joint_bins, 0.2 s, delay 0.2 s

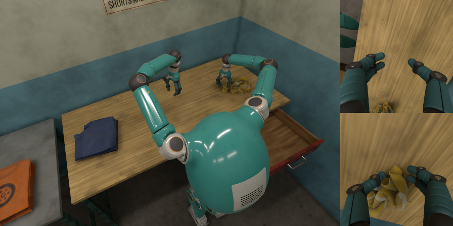R joints 96 80 -88 80 101 -76 -11, 541 -429 884, 0 -2 -100, 87 50 -1, 46, tips 0 -32 145, 12 31 146, -12 31 146. L joints 138 39 -98 81 -58 93 81, 477 35 1077, -4 16 -99, 96 28 0, 51, tips 0 34 145, 12 -33 146, -12 -34 147. Torso joints 440. Base. Camera -370 388 1871, 63 -24 -73, -43 -90 -8

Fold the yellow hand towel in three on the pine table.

124 125 128 122 128 131 124 95 128 128 128 128 128 128 128 128 128 128 128 128 128 128 128 128 102 128 128 128 128 128 128 128 128 128 128 128 128 128
